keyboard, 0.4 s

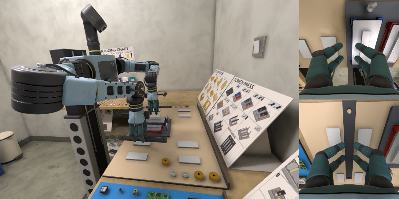R -73 335 533, 0 100 -1, 19 1 98, 17, tips 19 -16 131, 19 17 131, -19 17 131, -19 -17 131. L 0 336 826, 0 100 0, -21 0 -98, 29, tips 19 22 131, 19 -23 131, -19 -22 131, -19 22 131. Base. Camera 410, -3 29 96, 100 9 0

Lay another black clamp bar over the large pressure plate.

R> d17 r11 w82 x15 L> d18 f4 w82
